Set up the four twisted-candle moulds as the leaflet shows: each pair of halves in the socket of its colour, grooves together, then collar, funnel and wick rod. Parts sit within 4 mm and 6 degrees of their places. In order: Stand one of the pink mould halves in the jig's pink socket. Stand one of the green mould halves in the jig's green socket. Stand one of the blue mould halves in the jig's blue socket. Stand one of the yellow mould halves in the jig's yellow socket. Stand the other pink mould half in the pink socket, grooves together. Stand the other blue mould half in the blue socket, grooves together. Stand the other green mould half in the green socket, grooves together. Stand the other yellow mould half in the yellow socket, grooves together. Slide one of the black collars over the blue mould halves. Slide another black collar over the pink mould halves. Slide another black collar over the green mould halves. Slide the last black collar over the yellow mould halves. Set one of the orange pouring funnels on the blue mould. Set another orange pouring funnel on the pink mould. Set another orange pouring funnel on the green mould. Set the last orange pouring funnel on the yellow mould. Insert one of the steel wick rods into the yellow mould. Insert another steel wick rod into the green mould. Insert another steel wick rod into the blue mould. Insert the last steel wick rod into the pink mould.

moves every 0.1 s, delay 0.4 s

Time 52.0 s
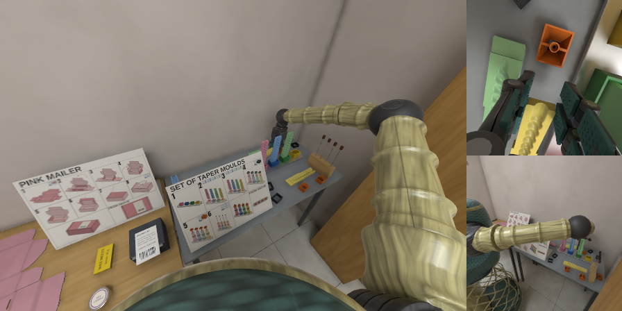C542 R575663450495600497546500411036e624558352

R462463482505500489500e487462497
R461471480509500480500e475454500
R460478479511500478500e465453503
R460484479510500480500e461460505
R462492480504500491500e472478505
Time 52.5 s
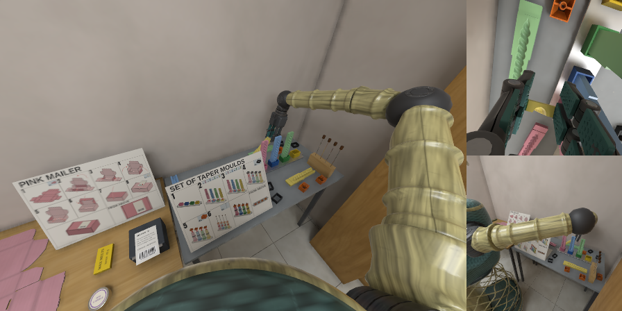C542 R562637443487599493546500411036e628547347

R466499483498500503500e489497504
R472506485493500511500e503511503
R477508487492499513500e510517503
R487506493494500509500
R496505498497500504500
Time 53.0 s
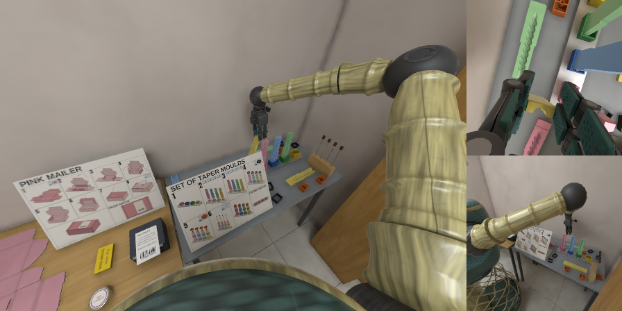C542 R542627433515599508546501411036e613526349

hold
hold
R502495501500499500494
R506486503500496500500
R516480510500490500494
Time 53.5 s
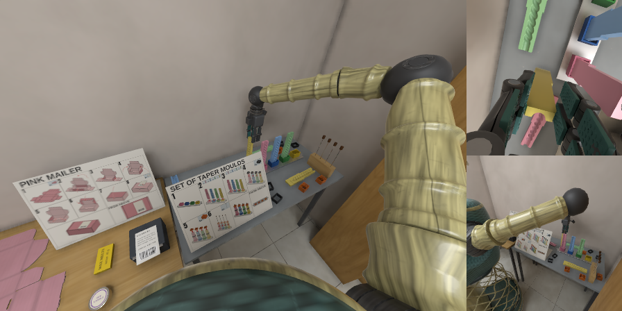C542 R534628429500600500546500411036e615531349

R528479517500483500500e513504494
R539481523500476500500e518510494
R546483526500470500500e518511494
R549484526501466499500e517511495
R548485525501463499500e516511494
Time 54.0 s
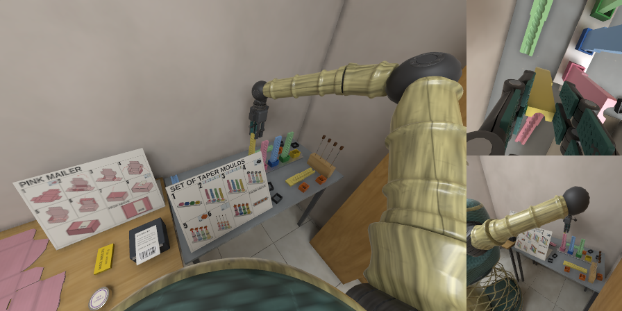C542 R539622432500600500556500417034e617529348

R549487522501463499500e515511495
R550490518500463500500e515511494
R554493514500463500500e518511492
R556495509501464499500e520511490
R556498503501467499500e523511487
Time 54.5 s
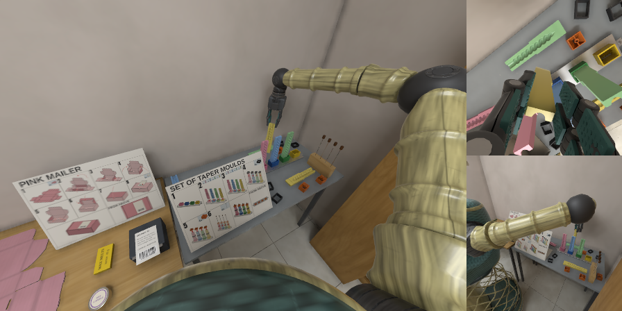C542 R564613446500600500594500465034e626535345

R553502498500471500500e523511486
R542504497500478500500e519510488
R529505497500486500500
R514502498500494499500
hold
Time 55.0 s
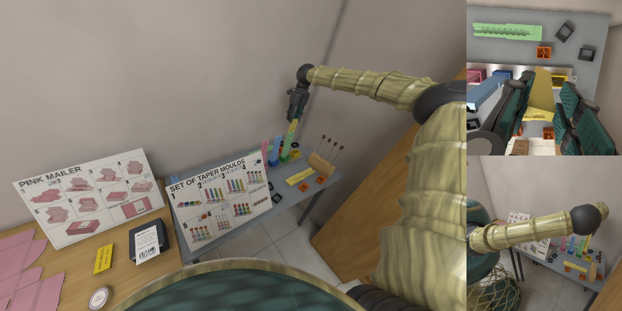C542 R594611451500600500595500530034e636542340

hold
hold
R499505500
R499511500
R498513500
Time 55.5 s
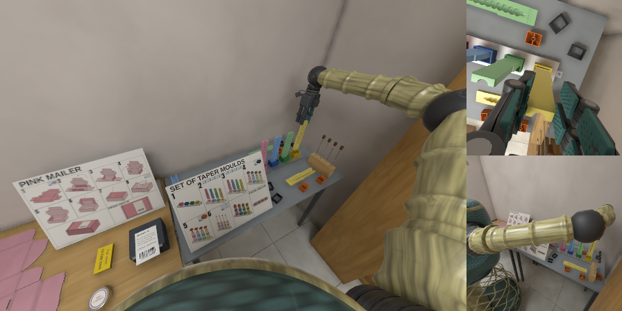C542 R605612450500600500589500546034e642545336

R498513500
R499514499
R500514499
R500514499
R499512499
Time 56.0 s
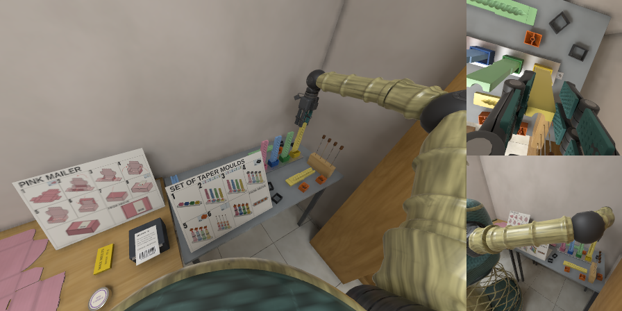C542 R605617450500600500589500546034e642546336

R499506499
hold
hold
R499500500500499500517
hold
